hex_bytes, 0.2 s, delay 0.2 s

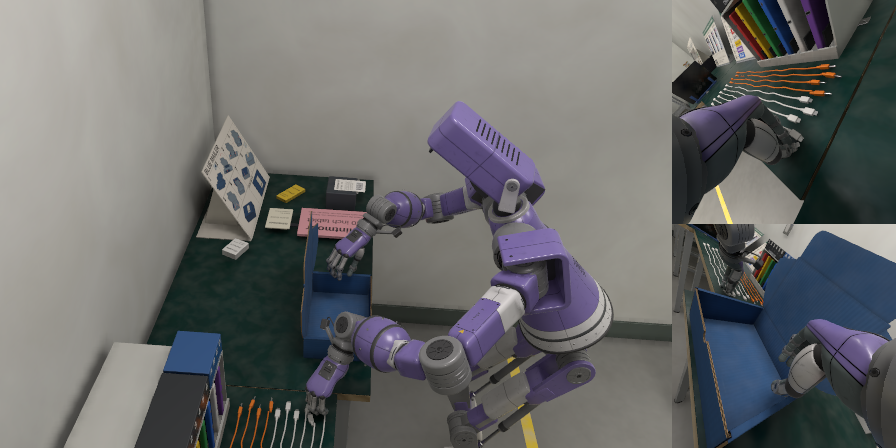R 73 1175 1404, -20 97 -16, -72 -25 -64, 32, tips 15 23 125, 21 70 125, 4 71 126, -13 71 121. L 8 1266 1003, -1 100 -1, 60 1 80, 0, tips 16 -41 123, 20 -54 124, 4 -56 125, -12 -52 122. Base. Camera 2065, 2 58 82, 100 -4 0

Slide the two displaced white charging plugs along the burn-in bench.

800800800800800800A988008008008008008008008008008008008007D581F80880F8149D4FFF800800800800800800800800800800800800800800800
